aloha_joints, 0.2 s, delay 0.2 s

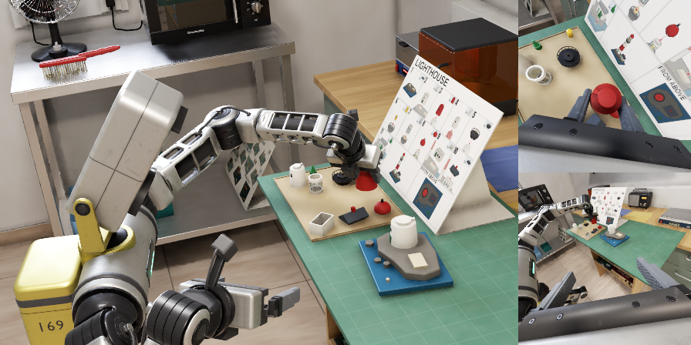R joints 29 75 33 115 -48 89 -15, 304 -285 278, 43 80 -42, 89 -46 5, 110. L joints 109 45 -100 82 -114 97 91, 571 370 91, 31 50 -81, 85 -52 0, 47. Torso joints 223. Base. Camera 334 -1180 927, 0 89 -46, 99 -5 -10
[1.899, 0.784, -1.750, 1.427, -1.983, 1.688, 1.585, 0.43, 0.506, 1.302, 0.574, 2.008, -0.834, 1.555, -0.259, 1.00, 0.223, 0.000, 0.000, 0.000]

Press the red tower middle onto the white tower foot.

[1.940, 0.849, -1.735, 1.529, -1.950, 1.558, 1.339, 0.34, 0.505, 1.300, 0.576, 2.009, -0.835, 1.556, -0.258, 1.00, 0.224, 0.000, 0.000, 0.000]
